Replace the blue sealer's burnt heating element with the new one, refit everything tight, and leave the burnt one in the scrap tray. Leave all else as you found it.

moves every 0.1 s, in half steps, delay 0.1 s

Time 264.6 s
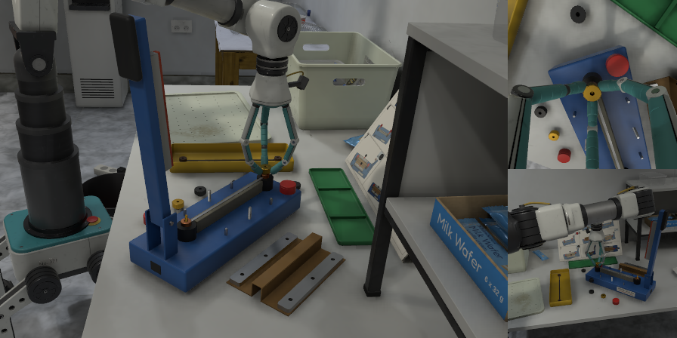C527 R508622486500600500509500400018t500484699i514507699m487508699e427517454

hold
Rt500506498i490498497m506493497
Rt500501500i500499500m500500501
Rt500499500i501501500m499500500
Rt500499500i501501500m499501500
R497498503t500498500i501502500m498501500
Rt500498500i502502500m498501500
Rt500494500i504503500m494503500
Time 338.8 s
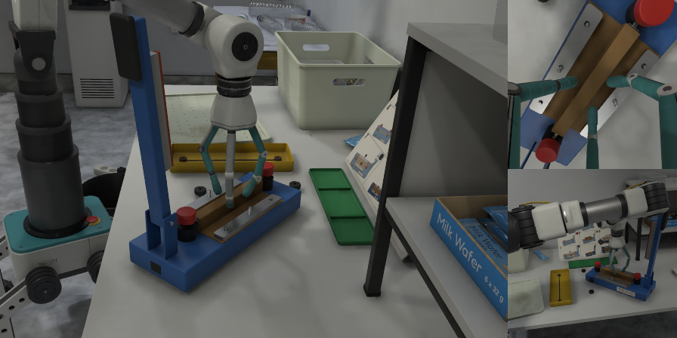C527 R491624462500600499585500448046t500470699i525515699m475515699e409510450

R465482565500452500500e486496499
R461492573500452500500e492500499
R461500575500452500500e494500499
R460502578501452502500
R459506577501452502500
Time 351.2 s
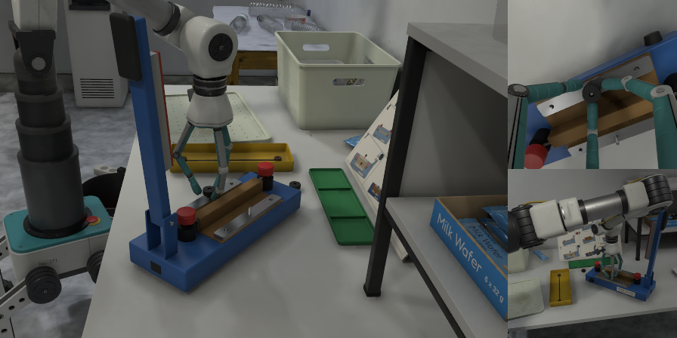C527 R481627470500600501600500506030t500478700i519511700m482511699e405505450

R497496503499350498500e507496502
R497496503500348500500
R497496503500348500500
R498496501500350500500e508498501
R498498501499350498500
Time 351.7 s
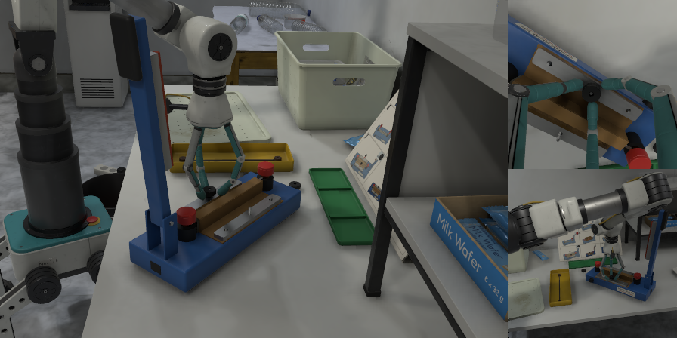C527 R480627470500600501548499588030t500478700i519511700m482511699e405503450

R498498501499350498500
R497498500499350498500e507498502
R498496501499350498500
R498496501499350498500e506502501
R498496501499348498500
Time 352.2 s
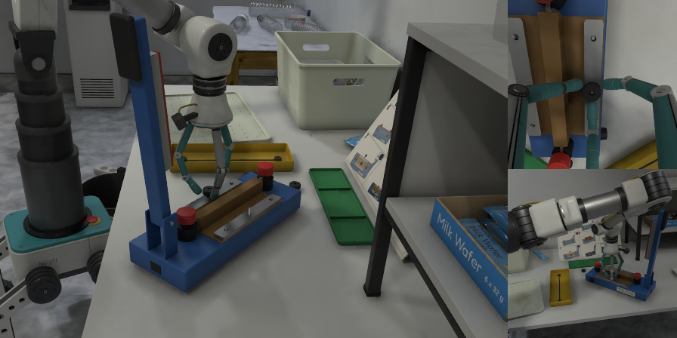C527 R481627470500600500451500587030t500478700i519511700m482511699e406502450

R498496501499348498500
R497498500500350500500e506500501
R498498501500350500500
R497496503500358500500
R497496503499394498500
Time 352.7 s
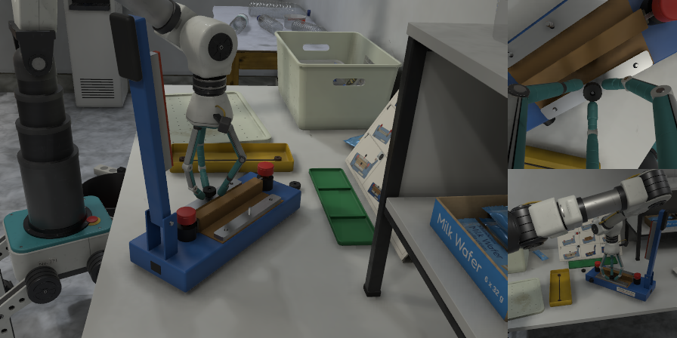C527 R480627470500600501400500504030t500478700i519511700m482511699e406501451

hold
hold
R498498501500492500500
hold
R498498501
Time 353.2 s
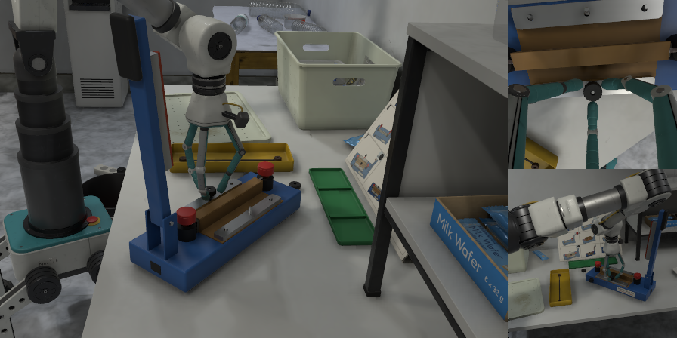C527 R480627470500600500405500468030t500478700i519511700m482511699e407500451

hold
Rt500505500i495497500m504498500
hold
Rt500505500m504497500
Rt500505500i500500499m504497500
Rt500500499m504497500
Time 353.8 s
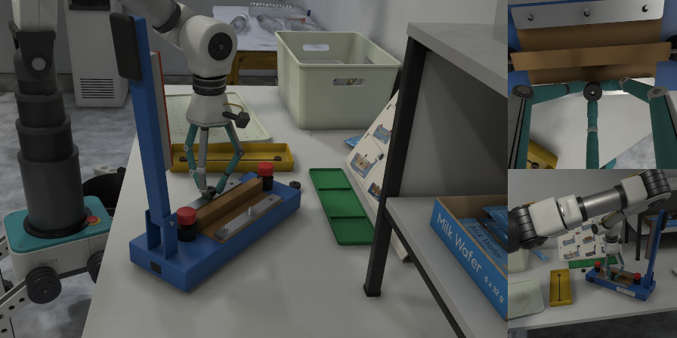C527 R480627470500600500405500468022t500483700i516509700m485509700e407500451

Rt500505498i492495497m505497498
Rt500509497i486492496m510494496
Rt500511497i486492496m511494495
R498498501500524500500t500510497
R498498501500568500500e500510497
R497496500500610500500m511493496
R497496500500636500500
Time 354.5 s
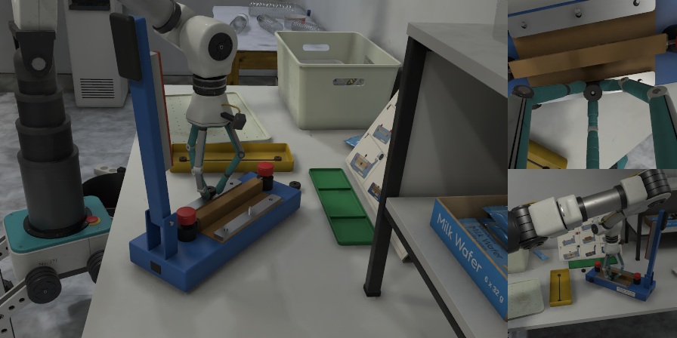C527 R480627470500600500401500485020t500484699i515508699m487509699e407500451

R497498500500646500500e497514497
R498498501500650500500
R498498501500652500500
R497496503501652502500t500510497i486493495m512493495
R497498503501652502500t500512496i485492494m514491494e502510499
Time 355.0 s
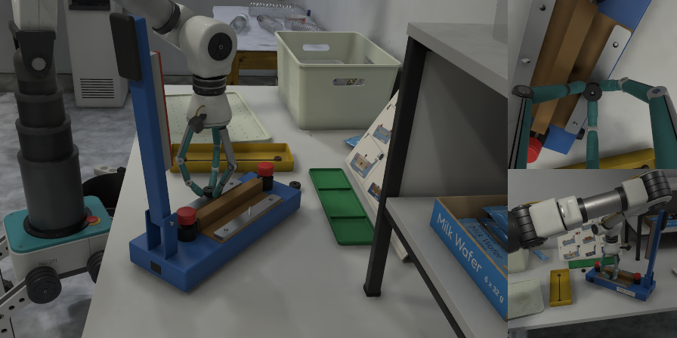C527 R481627470500600500433500574019t500484699i515508699m486508699e406502450

R497498503501652502500t500513496i483491494m516491494
R497498503500652500500t500514495i482490493m517490493e497514497
R497496503500652500500t500512496i484491494m515491494
R497496503500652500500t500514495i483491493m517490493
R497496503500650500500i483491494e497510497
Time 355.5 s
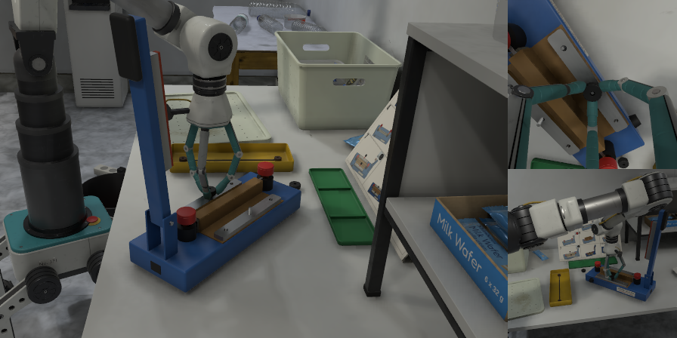C527 R481627470500600500529500596019t500484699i514508699m486508699e405503450

R497498503501650502500
R497496503501652502500t500513496i483490494
R497496503502652499500e499510498
R498496504500652500500
R498496504500652500500e497514497
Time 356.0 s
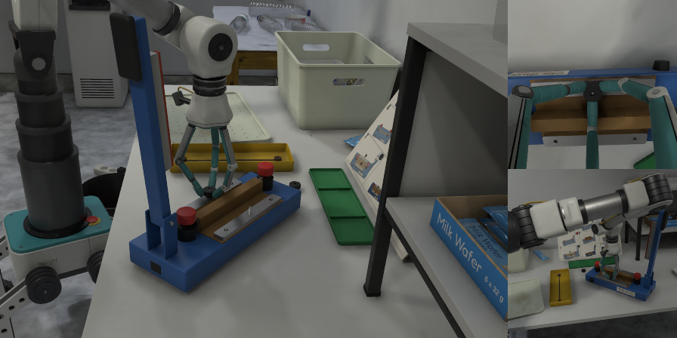C527 R480627470500600500597500526019t500484699i514509699m486508699e405504450

R498498504500652500500
R500498503500652500500
R500496503500650500500e502510499
R498496501502650499500
R498496501502652499500e499516498
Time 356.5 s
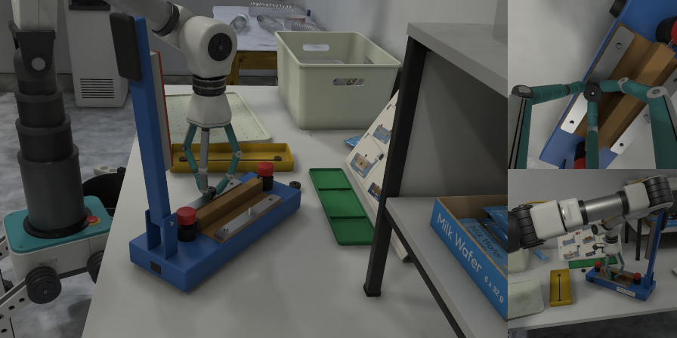C527 R480627470500600500573500431019t500485699i514509699m486508699e404505450

R498496501502652499500
R498498501501652502500t500511497i484491494m515491494e500516497
R498498501501652502500t500513496i483490493m517490493
R498498501501652502500
R498496501500628500500e502512499
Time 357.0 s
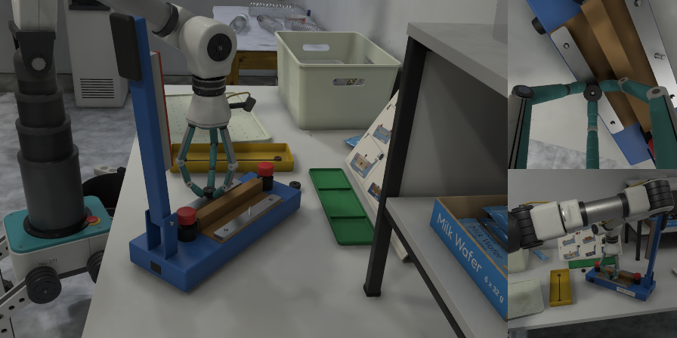C527 R480627470500600501479501402019t500484699i514508699m487508699e403507449

R498496501500584500500
Rt500511497i485492495m514491495
Rt500509498i488493496m511493496
hold
Rt500509497m512493495
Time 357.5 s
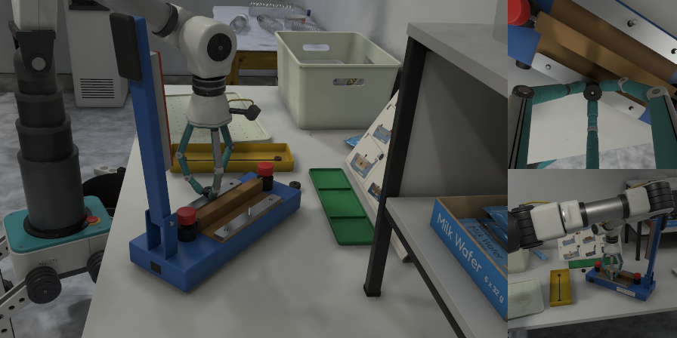C527 R480627470500600501437501422019t500484699i515508699m486508699e402508449

Rt500507498i491495497m509494497
R498498501500496500500t500502499i497498499m503498499
R498498501500486500500t500499500i501500500m499500500
R498498501500448500500t500499500i501501500m499501500
R498498501499406498500t500498500i501501500m499501500
R498498501499372498500t500498500i502501500m498501500e510496502
R497498503499358498500t500497500i503501500m497502500
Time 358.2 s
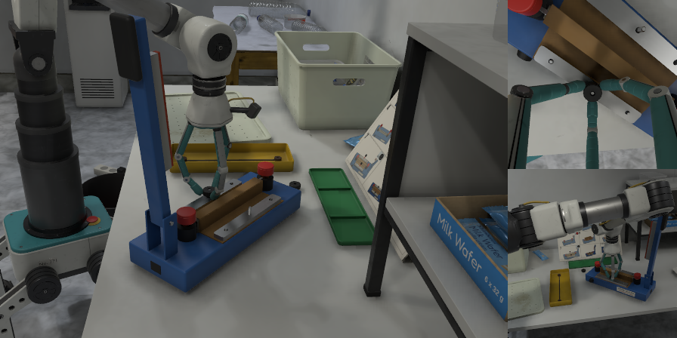C527 R480627470500600501455501411024t500482700i516509700m484509700e403508449

R498496501499352498500e510498502
R498496501500350500500t500498500i501501500
R498496501500350500500e508498501
R498498501500350500500
R498498501499350498500e506500501
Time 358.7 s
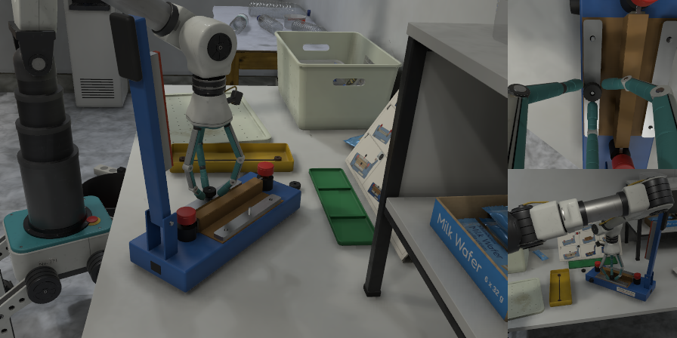C527 R480627470500600501549500413031t500478700i519511700m481511700e404506449

R497498503499350498500
R497498503499350498500
R497498503499350498500e510498502
R498498501500350500500
R498498501500348500500
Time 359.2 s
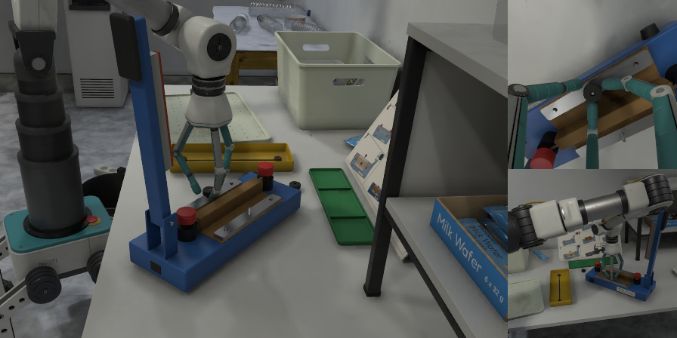C527 R480627470501600500600499495031t500478700i519511700m481511700e404504450

R498496501499348498500e510496502
R498496501499348498500
R498496501499350498500e506502501
R498498501499350498500
R498498501499350498500
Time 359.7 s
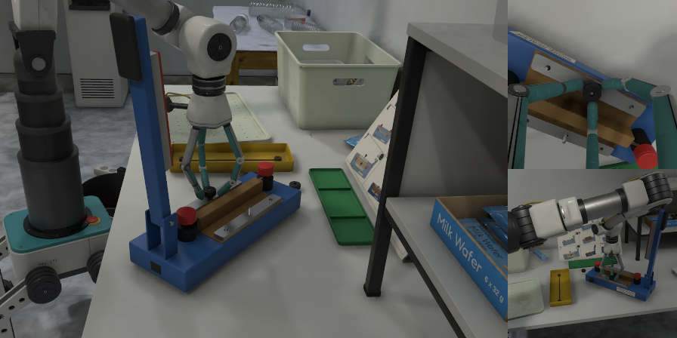C527 R480627470500600501556499583031t500478700i519511700m481511700e405503450

R498498501499350498500e508500501
R498496501499350498500
R498498501499350498500
R498498501499350498500e510500502
R497498503499350498500
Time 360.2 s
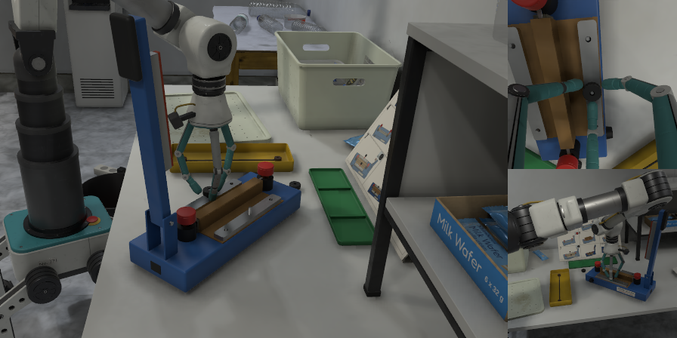C527 R480627470501600501459500591031t500478700i519511700m481511700e406502450

R497496503499350498500
R498496501499350498500e506500501
R498496501499348498500
R498498501499356498500
R498498501500394500500
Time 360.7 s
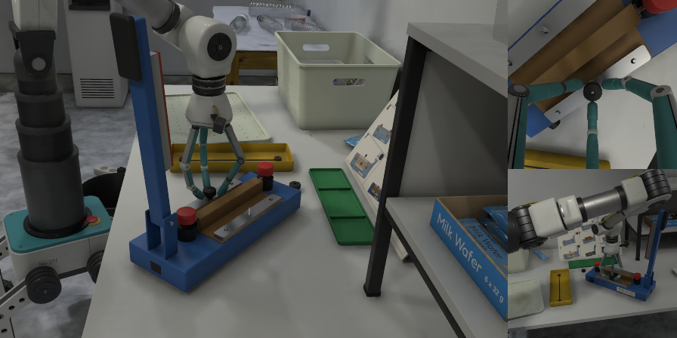C527 R481627470501600501401501514031t500478700i519511700m481511700e406501451

hold
R498498501500476500500
hold
hold
hold
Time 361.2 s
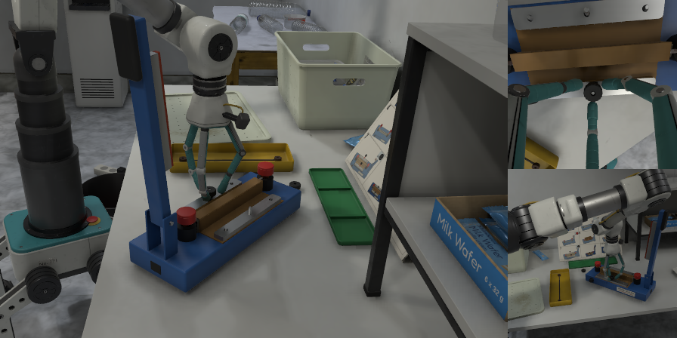C527 R481627470500600501405501468031t500478700i519511700m481511700e407500451

Rt500505500i495497500m504497500
hold
Rt500505500i495497500m504497500
Rt500505500i499500500m505498500
Rt500504499i494497498m505498498
Rt500508497i488493495m511494496
Rt500509496i485491494m512492495
Ri486492495
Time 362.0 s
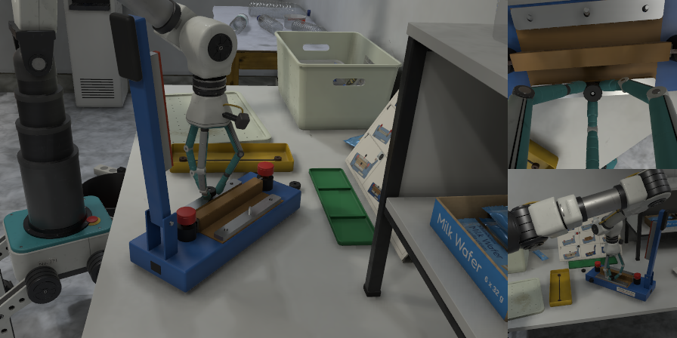C527 R481627470500600501405501468020t500484699i515508699m486508699e407500451

R497496503500524500500e502510499
R497496503500566500500
R497496503500610500500e497512497
R496496501500636500500
R497496503500646500500
R498496501501650502500e504510499
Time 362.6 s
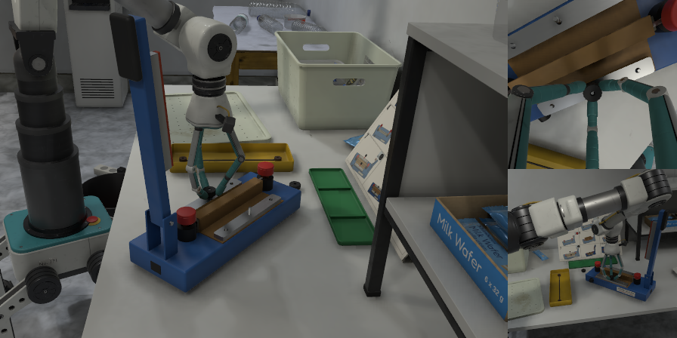C527 R480627470501600501401500513020t500484699i515508699m486508699e406501451

R498496501501652502500
R498496501501652502500e500514497
R497496503500652500500t500512496i484493494m514492494
R497496503500652500500t500513496i483492494m516491494e500514497
R497496503500652500500i482491493m517490493
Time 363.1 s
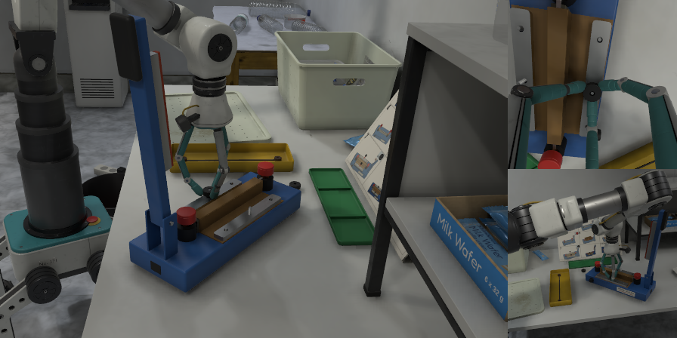C527 R480627470500600501459500591020t500484699i514508699m486508699e406502450

R497496503501650502500t500512496i484492494m515491494
R497496503501650502500t500510497i486493495m513492495e502512499
R498496501501652502500t500512496i484492494m515492494
R497496503500652500500t500509498i488494496m512494496e502514499
R497496503500652500500t500510497i487493495m513493495
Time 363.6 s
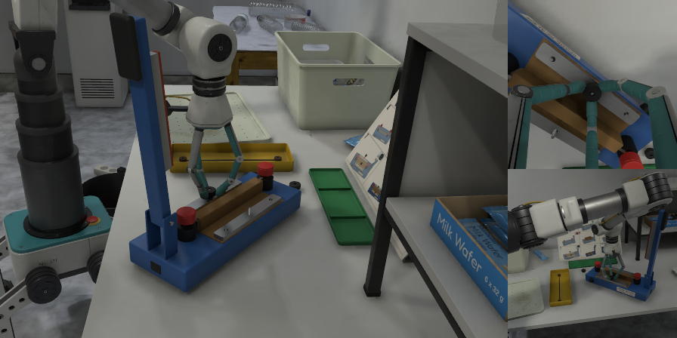C527 R480628470500600501556499583019t500484699i514508699m486508699e405503450

R497496503500652500500t500511496i485492494m515492494e497512497
R498496501501652502500t500510497i487493495m513492495
R498496501501652502500t500508497m512493495
R498496501500652500500t500510497i486492494m514491494e502510499
R498496501500652500500t500508497i487493495m512492495
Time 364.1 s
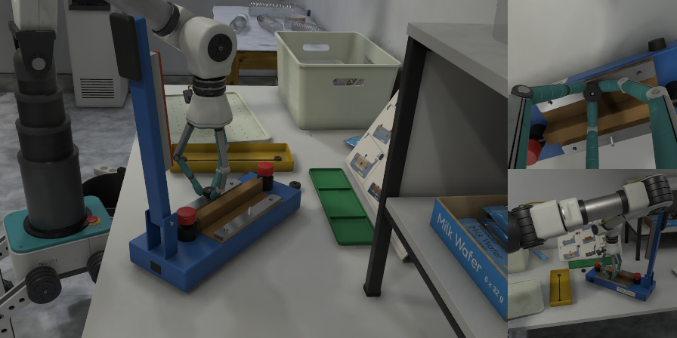C527 R480628470500600500600500495020t500484699i514508699m486508699e404505450

R497496503500650500500t500509497m513492495e495516497
R497496503500650500500t500509498m512493496
R497496503500652500500t500510497i485492495m514492495
R497496503500652500500t500509498i487493496m512493496e499510498
R498496501500652500500t500509497i486493495m512492495
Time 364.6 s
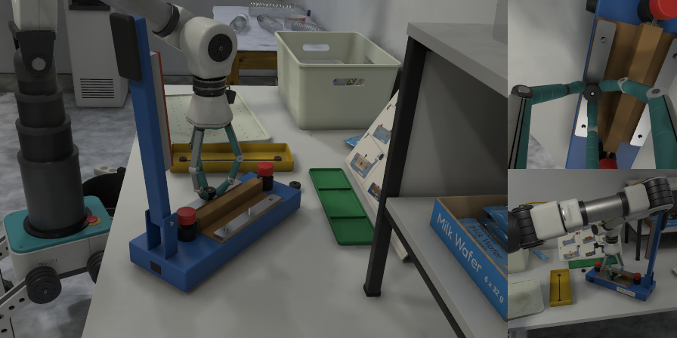C527 R480628470500600500548500413020t500484699i514508699m486508699e404506449

R498496501500652500500t500510497i484492494m514490494e495514497
R498496501500652500500t500509497i485493494m512491495
R498496501500628500500t500510497i484492494m514491495
R498496501500584500500t500509497i486493495m512492495
Ri487493495
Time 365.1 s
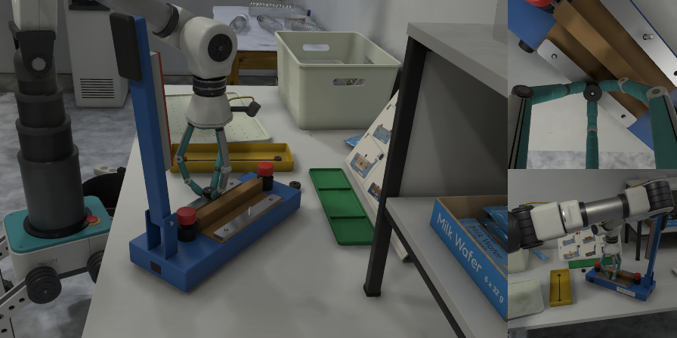C527 R480628470500600500452500412019t500484699i514508699m486508699e403508449

hold
hold
hold
R497496503500496500500t500506498i490495497m509495497
R496496501500486500500t500502499i497498499m503498499
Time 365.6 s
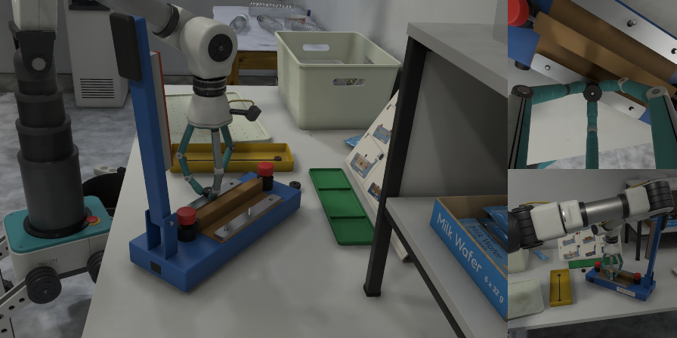C527 R480628470500600500437500422020t500484699i514508700m486508699e403508449

R497496503500448500500t500499500i501500500m499500500e506502501
R498496501500406500500t500499500i501501500m499501500
R498496501499372498500t500499500i501501500m499502500e506500501
R498498501499356498500t500498500i502501500m498502500
R498498501502352499500t500497500i502501500m498501500
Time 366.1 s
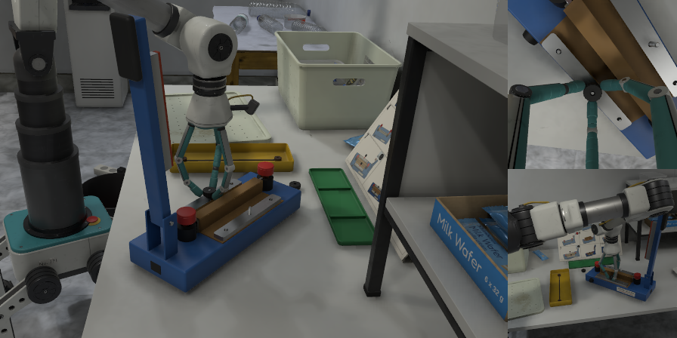C527 R480627470500600500481500402024t500482699i516510700m484509699e403507449

R498498501500350500500t500498500i503501500m498501500e506496501
R498498501500350500500t500499500
R498498501499350498500t500499500m499501500
R497498503500350500500e506498501
R497498503500350500500
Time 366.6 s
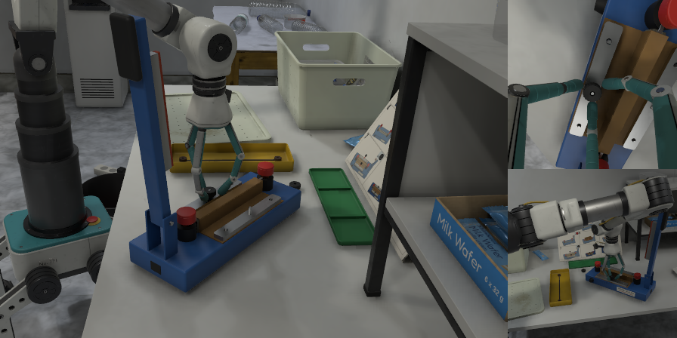C527 R480628470500600500573500432030t500479699i519511700m481511699e404506449

R498496501500350500500
R497496500499350498500e510496502
R498496501499350498500
R498498501499350498500e506500501
R498498501500350500500
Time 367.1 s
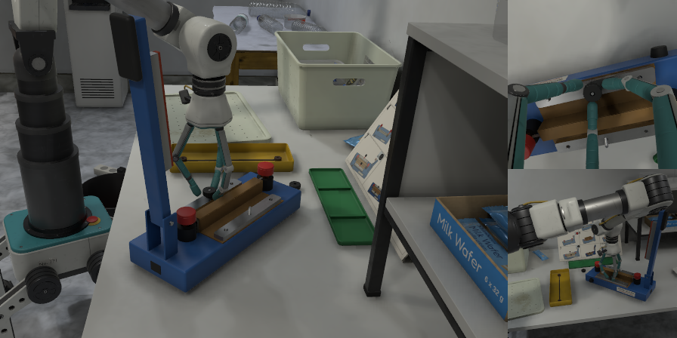C527 R480627470501600500597499526031t500478699i519511700m481511699e404504450

R498498501500348500500
R498498501500348500500e510496502
R498498501499348498500
R498498501499350498500e506500501
R498496501499350498500
